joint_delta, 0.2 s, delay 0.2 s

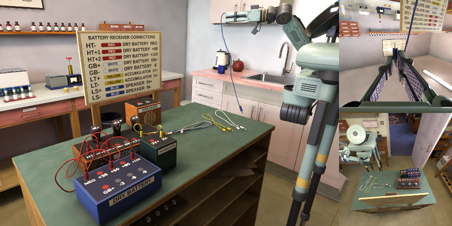R joints 83 112 -22 115 96 -59 42, 603 29 546, 91 41 -5, -41 91 1, 10. Torso joints 606. Base. Camera -72 1071 482, 68 -64 -35, -68 -73 1

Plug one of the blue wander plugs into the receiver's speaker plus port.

R437509465486437489521490
